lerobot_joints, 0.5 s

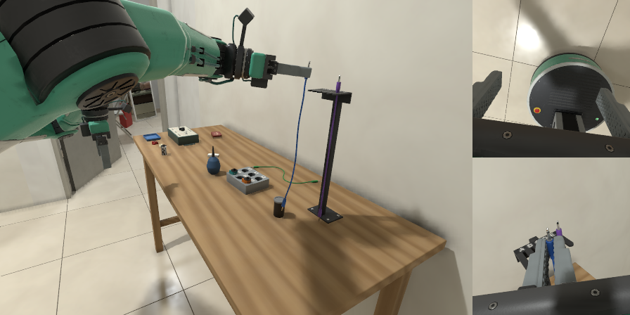R joints 120 17 -115 73 -141 81 93, 846 -209 393, 82 -56 -13, -56 -83 2, 8. L joints 74 47 -55 125 94 -115 76, 454 211 130, 0 0 -100, 0 -100 0, 110. Torso joints 471. Camera 399 -635 427, 50 78 -37, 84 -54 1
{"right_j1.pos": 120.4, "right_j2.pos": 17.5, "right_j3.pos": -115.3, "right_j4.pos": 72.6, "right_j5.pos": -141.4, "right_j6.pos": 81.2, "right_j7.pos": 92.5, "right_grip.pos": 7, "left_j1.pos": 73.6, "left_j2.pos": 46.6, "left_j3.pos": -54.9, "left_j4.pos": 124.9, "left_j5.pos": 93.7, "left_j6.pos": -115.2, "left_j7.pos": 75.7, "left_grip.pos": 100, "t1.pos": 471.4}

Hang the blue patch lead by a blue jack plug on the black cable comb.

{"right_j1.pos": 115.6, "right_j2.pos": 14.0, "right_j3.pos": -118.5, "right_j4.pos": 64.8, "right_j5.pos": -150.1, "right_j6.pos": 76.4, "right_j7.pos": 96.6, "right_grip.pos": 0, "left_j1.pos": 73.6, "left_j2.pos": 46.6, "left_j3.pos": -54.9, "left_j4.pos": 125.0, "left_j5.pos": 93.7, "left_j6.pos": -115.2, "left_j7.pos": 75.7, "left_grip.pos": 100, "t1.pos": 471.5}
